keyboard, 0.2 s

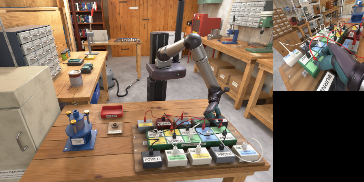R 462 591 738, 27 65 -71, -91 -8 -42, 0, tips 20 37 123, 17 57 125, 7 45 63, -10 43 56, -22 41 51. Base. Camera 670, -1 45 89, 100 1 0

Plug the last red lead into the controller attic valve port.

> d1 r4 e7
